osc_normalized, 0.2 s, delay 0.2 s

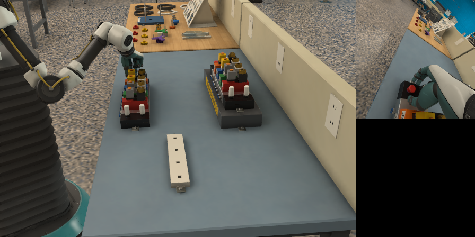R 468 -264 63, 1 1 -100, 70 71 1, 37, tips 15 20 124, 24 74 126, 5 72 125, -10 42 59, -21 40 53. Base. Camera -150 -1577 638, 48 74 -48, 83 -55 -3

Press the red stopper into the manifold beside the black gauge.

[0.000, 0.003, 0.017, 0.000, 0.000, 0.000, 0.16, 0.000, 0.000, 0.000, 0.000, 0.000, 0.000, 0.000, 0.000, 0.000, 0.000, -0.002, 0.011, -0.003, 0.004, 0.009, 0.000, 0.000, 0.000]
